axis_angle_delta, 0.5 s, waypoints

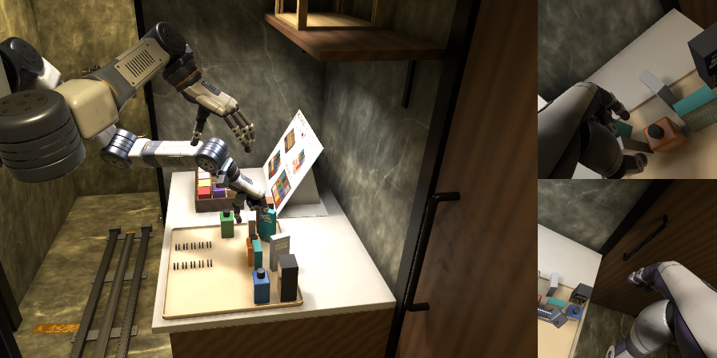R 587 90 447, 0 0 -100, 100 0 0, 96, tips 15 -12 123, 21 106 124, 4 106 125, -13 107 122, -28 104 102. L 629 254 147, -3 -1 -100, -97 -26 3, 32, tips 15 -14 125, 15 -79 126, 6 -44 74, -10 -40 66, -22 -39 60. Base. Camera 743 -685 772, -6 88 -47, 100 8 1

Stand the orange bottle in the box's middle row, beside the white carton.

right position: 0.0 0.1 0.0
left position: 0.8 -1.6 -3.6; rotation: 0.01 -1.00 -0.04 0.2; gripper: 3.2; thumb: 0.0 0.0 0.0; index: 0.0 0.0 0.0; middle: 0.0 0.0 0.0; ring: 0.0 0.0 0.0; little: 0.0 0.0 -0.1
